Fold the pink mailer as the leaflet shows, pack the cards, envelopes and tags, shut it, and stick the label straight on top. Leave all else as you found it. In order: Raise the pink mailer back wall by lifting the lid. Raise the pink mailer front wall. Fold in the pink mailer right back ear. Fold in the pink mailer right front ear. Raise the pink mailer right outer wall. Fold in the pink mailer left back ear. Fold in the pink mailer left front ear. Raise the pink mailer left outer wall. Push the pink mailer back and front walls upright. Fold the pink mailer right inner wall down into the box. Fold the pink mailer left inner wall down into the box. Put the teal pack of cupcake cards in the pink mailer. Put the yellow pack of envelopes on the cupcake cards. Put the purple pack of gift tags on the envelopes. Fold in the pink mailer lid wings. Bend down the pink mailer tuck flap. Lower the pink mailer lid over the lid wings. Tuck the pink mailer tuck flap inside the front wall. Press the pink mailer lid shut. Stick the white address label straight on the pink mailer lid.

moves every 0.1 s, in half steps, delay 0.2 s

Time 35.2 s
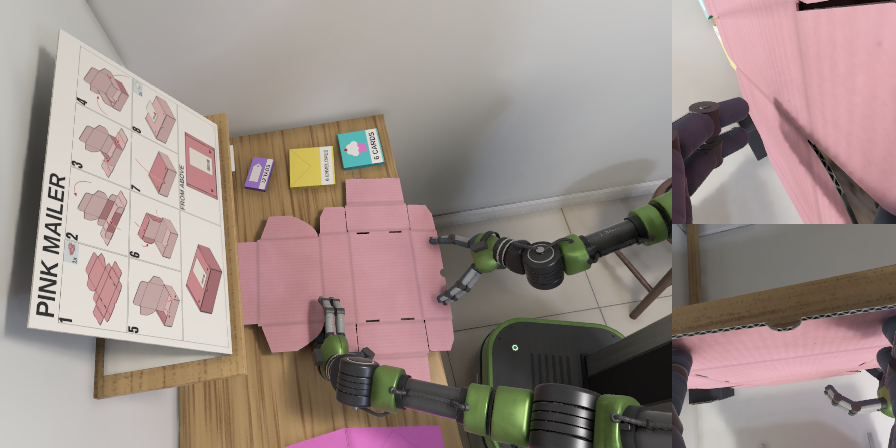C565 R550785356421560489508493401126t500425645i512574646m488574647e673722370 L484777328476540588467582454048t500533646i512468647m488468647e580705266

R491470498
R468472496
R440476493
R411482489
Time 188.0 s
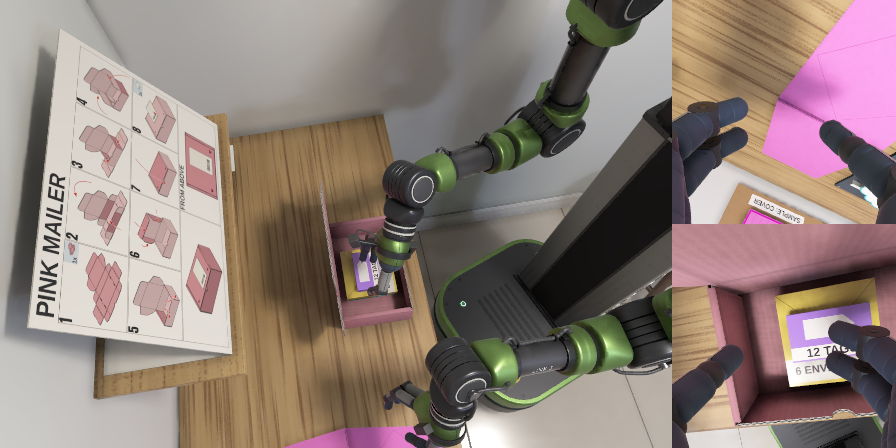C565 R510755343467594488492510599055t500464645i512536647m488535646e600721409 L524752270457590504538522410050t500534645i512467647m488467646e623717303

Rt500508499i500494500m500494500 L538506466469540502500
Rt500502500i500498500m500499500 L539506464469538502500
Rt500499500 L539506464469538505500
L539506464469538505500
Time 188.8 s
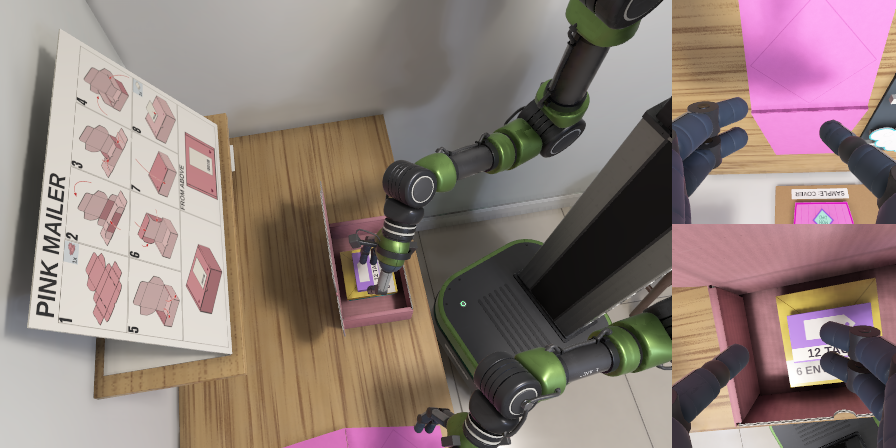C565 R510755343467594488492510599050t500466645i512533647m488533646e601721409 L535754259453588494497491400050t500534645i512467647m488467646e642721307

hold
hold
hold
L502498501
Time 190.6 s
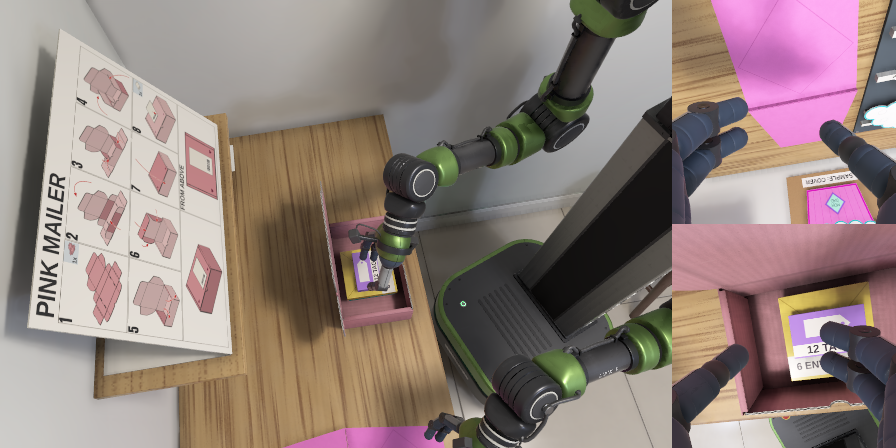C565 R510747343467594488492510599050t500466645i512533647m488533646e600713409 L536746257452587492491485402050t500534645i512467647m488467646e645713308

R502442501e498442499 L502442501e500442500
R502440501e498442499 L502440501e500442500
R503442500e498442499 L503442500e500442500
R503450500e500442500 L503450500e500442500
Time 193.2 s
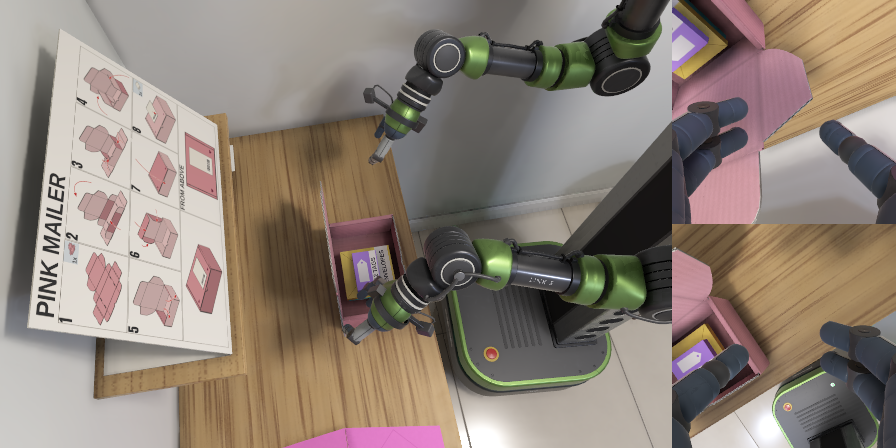C565 R516730408465594503537511592050t500466645i512533647m488533646e627696428 L502729319453587513448485416050t500534645i512467647m488467646e622696317

hold
hold
hold
hold
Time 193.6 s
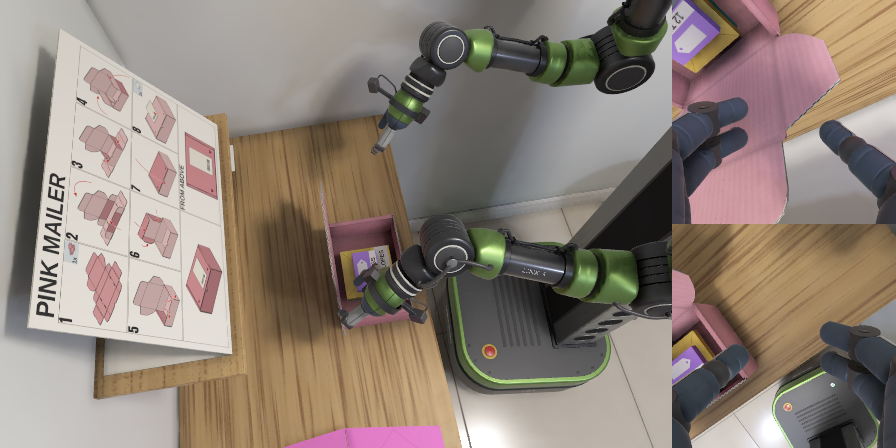C565 R516730410465594504538510592050t500466645i512533647m488533646e628696428 L501730321453587514447485416050t500534645i512467647m488467646e622696318

R504498501509488504500 L507486500492506501500
R503500500518476506500 L507478498485510504500
R500500497527464507500 L486490499478512509500
R500500497530460510500 L463508503476512512500
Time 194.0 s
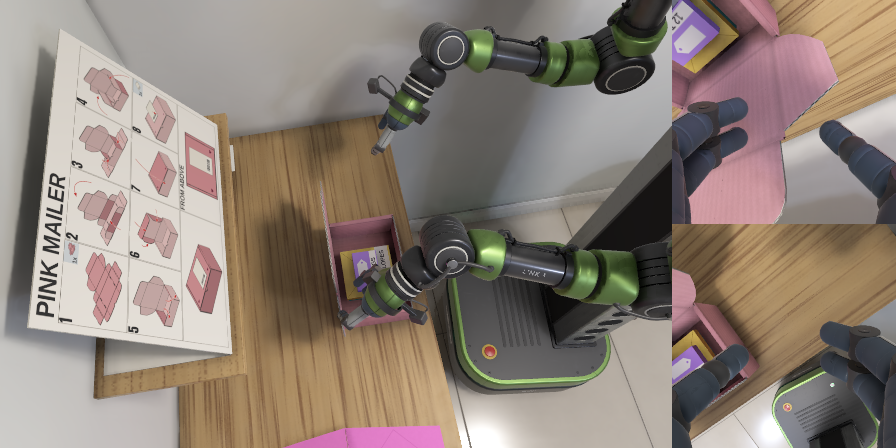C565 R516730410464593505536509593050t500466645i512533647m488533646e628696428 L502729321453587513446484417050t500534645i512467647m488467646e622696317

R498498496531458508500 L461514506
R498498496530458510500 L472510504488506506500
R498496496530456510500
R499498494530456510500
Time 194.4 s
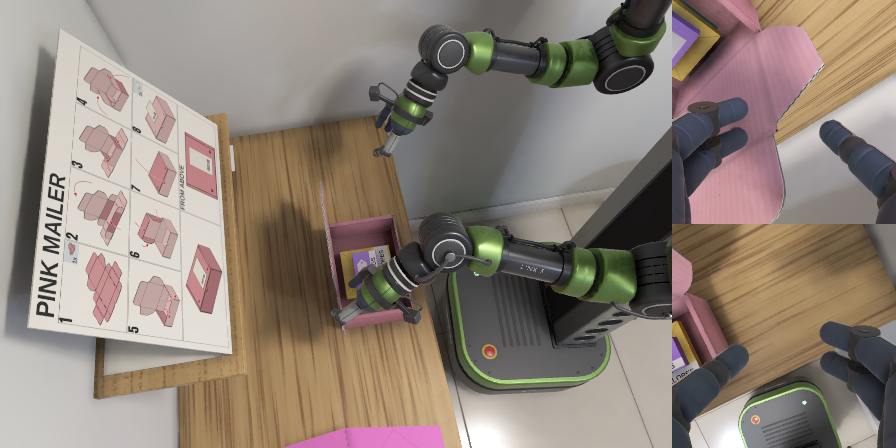C565 R516730409458590511516495599050t500466645i512533647m488533646e626696428 L497729321450586507443472423050t500534645i512467647m488467646e620696318

R500496493530456510500
R499498494528456509500
R498498493527456510500 L503500500
R496500495527456510500
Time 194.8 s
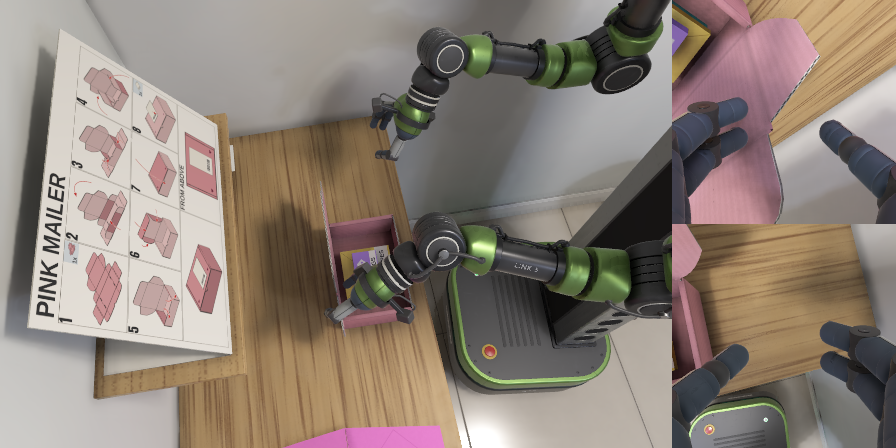C565 R515730409451586515493479598050t500466645i512533647m488533646e626696428 L496729321449586506442471424050t500534645i512467647m488467646e620696318

R496500495527456510500
R496500495527456510500
R496500495527456510500
R496500495527456510500
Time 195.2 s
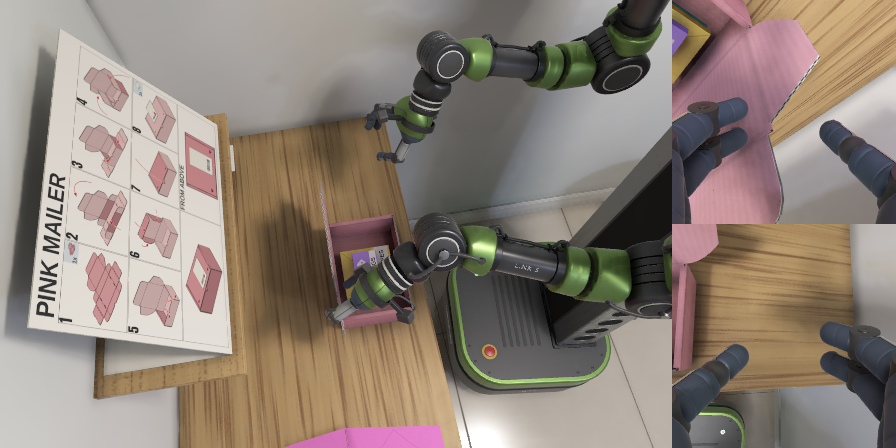C565 R514730408443581515473464589050t500466645i512533647m488533646e625696428 L496730321449586506442471424050t500534645i512467647m488467646e620696318

R496500495527456510500
R495502496527456510500
R495502496527456510500
R497502498527456510500
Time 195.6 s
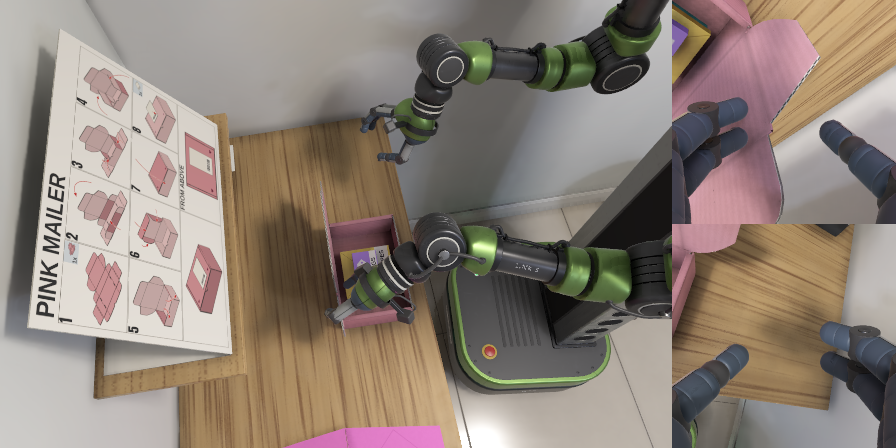C565 R513730407436576512456451575050t500466645i512533647m488533646e625696428 L496730321449586506442471424050t500534645i512467647m488467646e620696318

R496502499527456510500
R496504499526456512500
R496504499526454512500
R496502499527454510500
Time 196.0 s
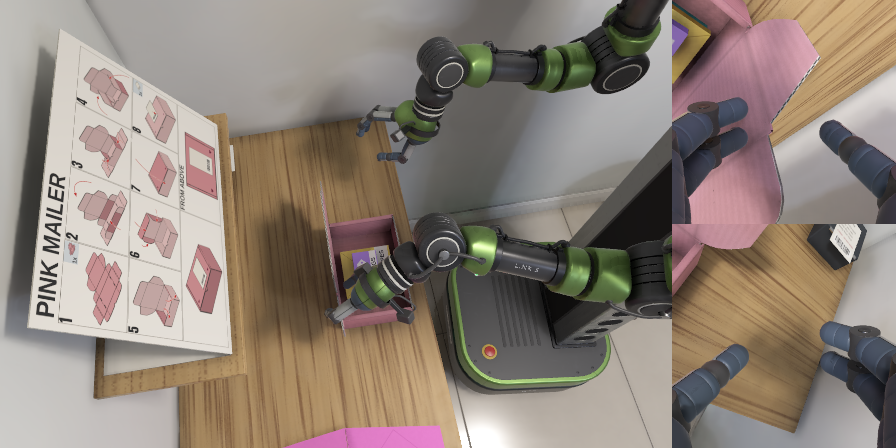C565 R512730406429571506443438554050t500466645i512533647m488533646e625696428 L496730321449586506442471424050t500534645i512467647m488467646e620696318

R497502500529456511500
R497500500527456510500
R497502500527456510500
R497500500527456510500
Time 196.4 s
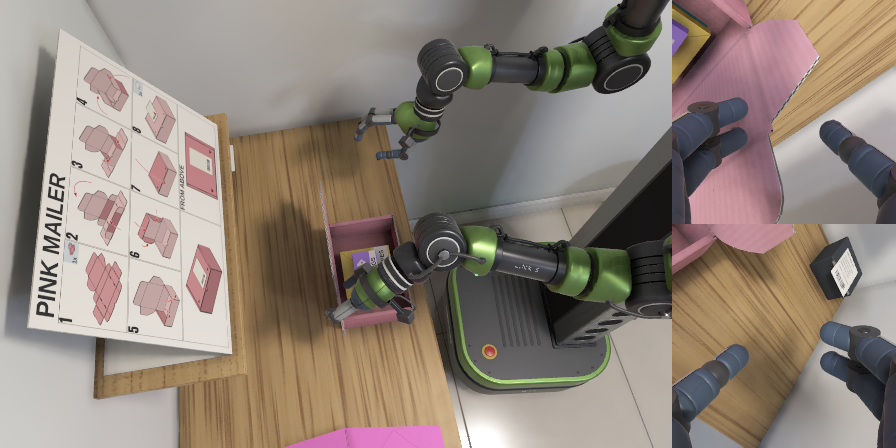C565 R511731406425566499437429530050t500466645i512533647m488533646e625696429 L496730321449586506442471424050t500534645i512467647m488467646e620696318

R497500500529456511500
R497500500530456510500
R496498499528456509500
R496498499528456509500
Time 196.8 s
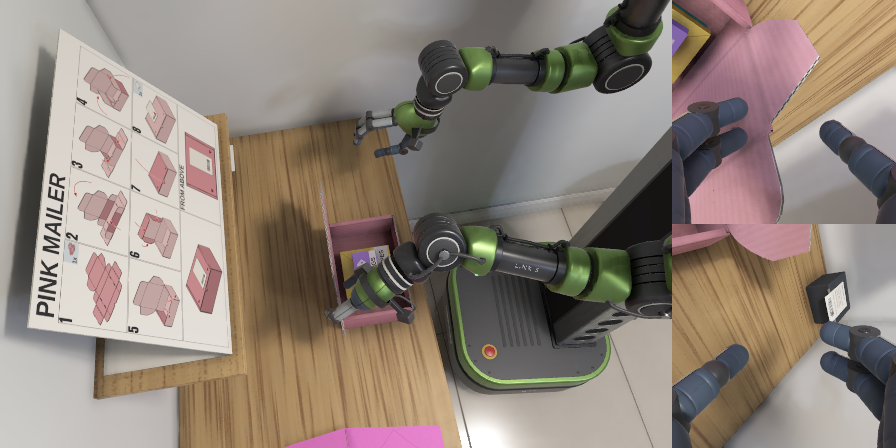C565 R510731406423563490437423504050t500466645i512533647m488533646e626696429 L496730321449586506442471424050t500534645i512467647m488467646e620696318

R496498499528456509500
R497498498528456509500
R497498498528458509500
R497498498531458508500
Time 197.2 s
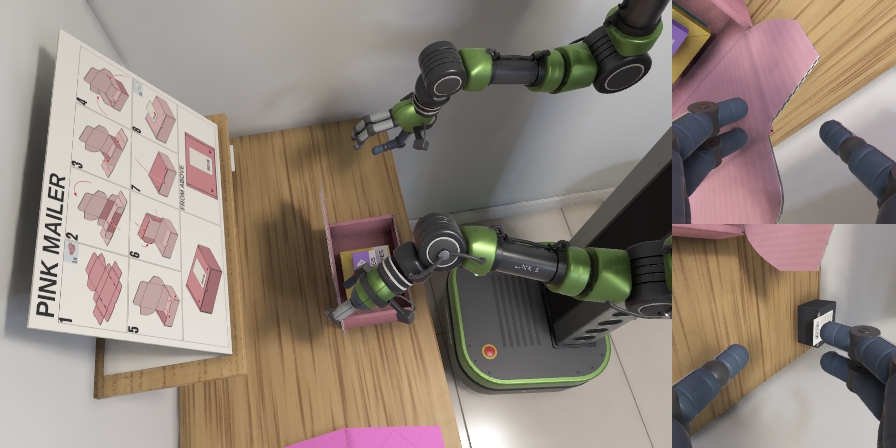C565 R509731406423561481442421478050t500466645i512533647m488533646e626696429 L496730321449586506442471424050t500534645i512467647m488467646e620696318

R495498496531458508500
R495498496531456508500
R495498494530456507500
R493498492530458507500
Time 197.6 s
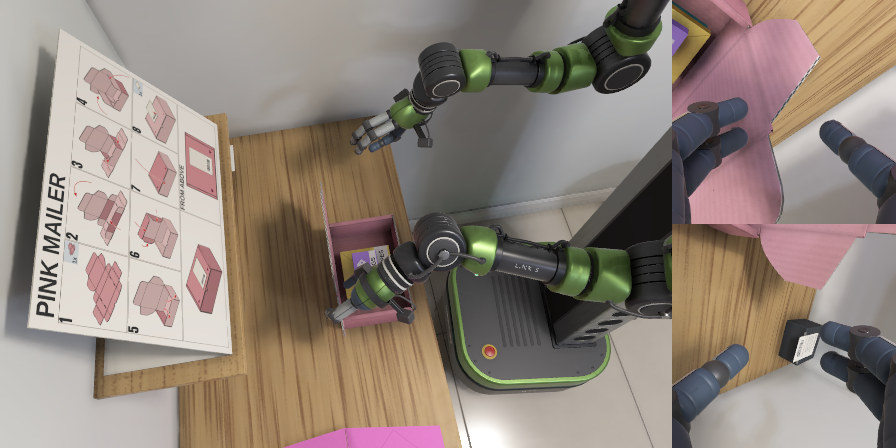C565 R508731405426562474454425453050t500466645i512533647m488533646e625696428 L496730321449586506442471424050t500534645i512467647m488467646e620696318

R493496492530458507500
R492496491532458507500
R490496490532458507500
R488498489532458507500
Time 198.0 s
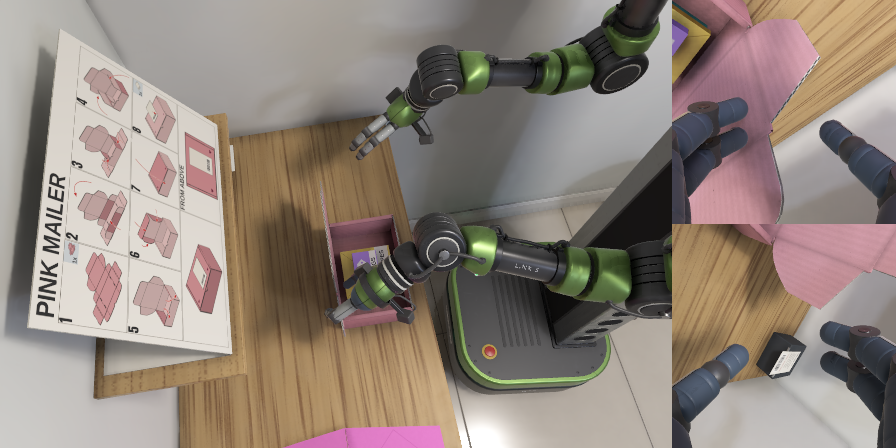C565 R507731404431564467469433433050t500466645i512533647m488533646e624696428 L496730321449586506442471424050t500534645i512467647m488467646e620696318

R487498488532458507500
R487498488532458507500
R486498485532458507500
R485498484531458508500
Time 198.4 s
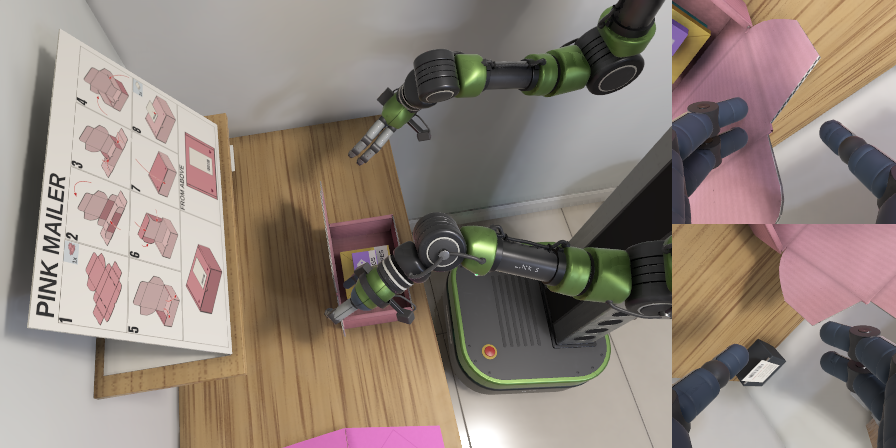C565 R505731402436568464488445417050t500466645i512533647m488533646e621696428 L496730321449586506442471424050t500534645i512467647m488467646e620696318

R484498481531458508500
R483500480533460509500
R481500479534460508500
R481498476534460508500
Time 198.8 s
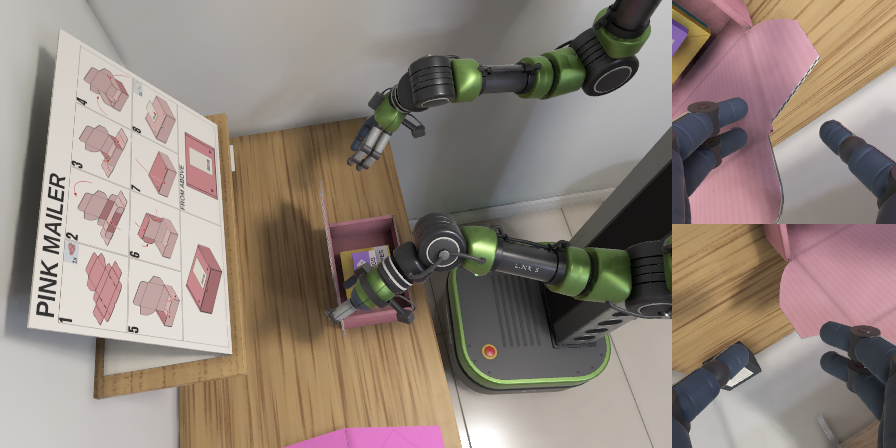C565 R502731400442572462510460409050t500466645i512533647m488533646e619696427 L496730321449586506442471424050t500534645i512467647m488467646e620696318

R477498473534460508500
R477498473534460508500
R477498471533460509500
R475498469533460509500
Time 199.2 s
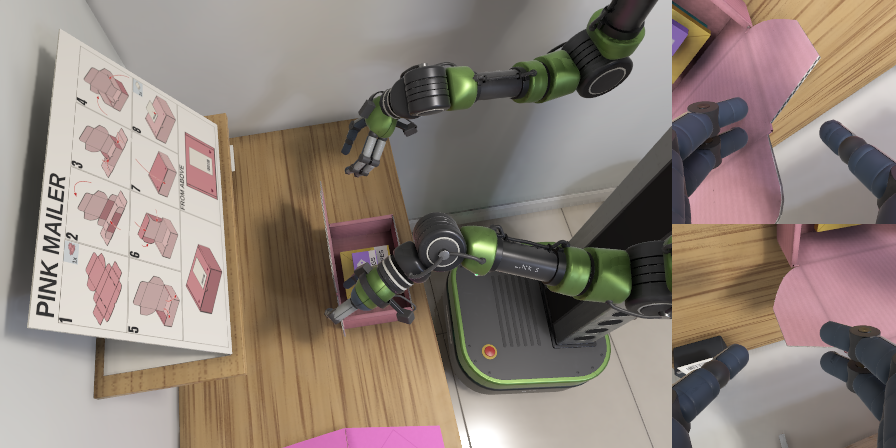C565 R499731396448577464531477408050t500466645i512533647m488533646e615696426 L496730321449586506442471424050t500534645i512467647m488467646e620696318

R476498465534460511500
R476498465534460511500
R476496462534460511500
R476496462534460511500
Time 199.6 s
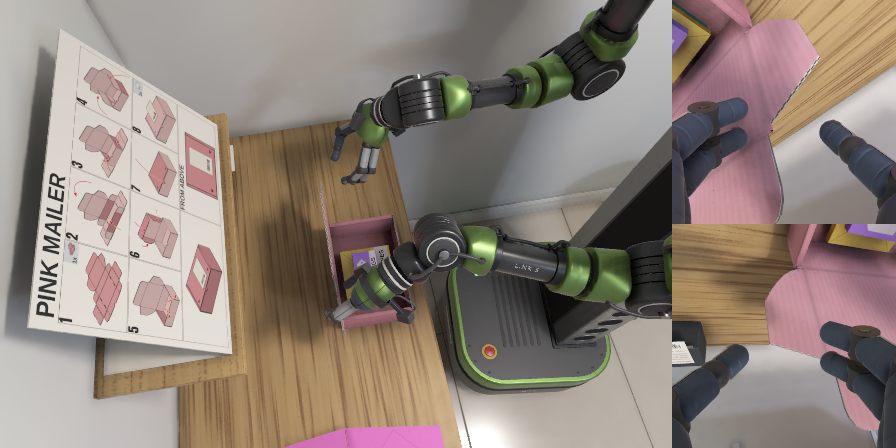C565 R495731391451581467550495414050t500466645i512533647m488533646e611696424 L496730321449586506442471424050t500534645i512467647m488467646e620696318

R474494461534460511500
R475494459533462512500
R477494458533462512500
R478494459533464512500
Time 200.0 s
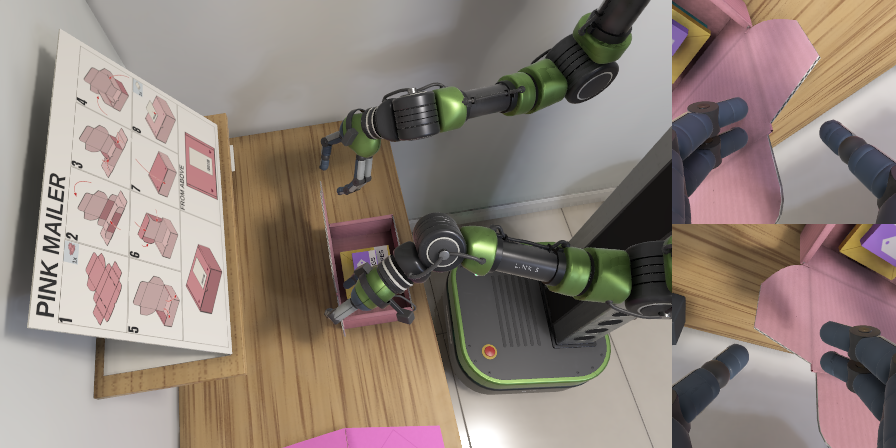C565 R491730386454584473567513427050t500466645i512533647m488533646e607695422 L496730321449586506442471424050t500534645i512467647m488467646e620696318

R484494468526474509500
hold
hold
hold
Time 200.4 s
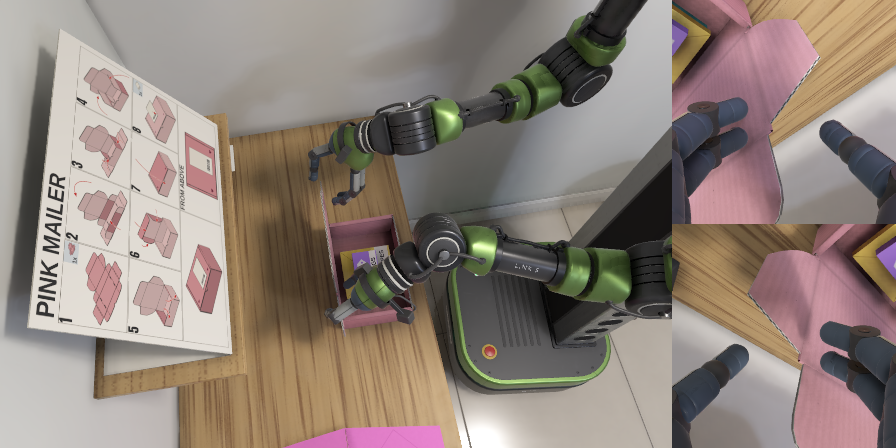C565 R487730380453586479578528443050t500466645i512533647m488533646e604695420 L496730321449586506442471424050t500534645i512467647m488467646e620696318

R502498501
hold
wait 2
R502498501
hold
